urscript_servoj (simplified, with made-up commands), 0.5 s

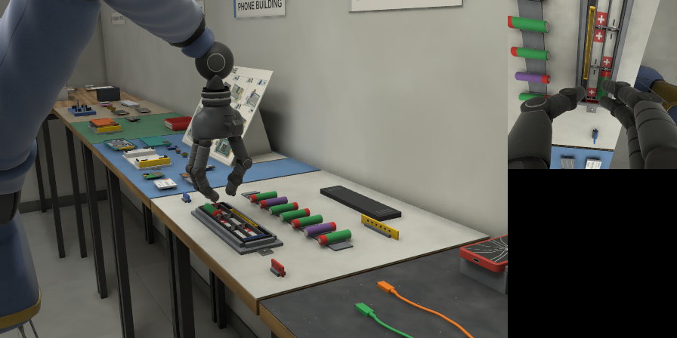R joints -13 132 34 132 -69 39 -20, 516 -349 67, 0 1 -100, -100 5 0, 23, tips 0 -23 177, 15 23 179, -15 23 179. Torso joints 371. Base. Camera -19 -1338 402, 51 82 -25, 84 -54 -3
servoj([-0.2254, 2.3005, 0.5858, 2.3023, -1.2078, 0.6727, -0.3536])
rq_move(216)
set_thumb([0.000, -0.023, 0.177])
set_index([0.015, 0.023, 0.179])
set_middle([-0.015, 0.023, 0.179])
set_torso([0.371])
set_base([0.000, 0.000, 0.0000])

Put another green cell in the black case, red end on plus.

servoj([-0.2897, 2.3956, 0.5810, 2.1885, -1.1511, 0.6902, -1.0212])
rq_move(217)
set_index([0.015, 0.022, 0.178])
set_middle([-0.015, 0.022, 0.178])
set_base([0.000, 0.000, -0.0002])
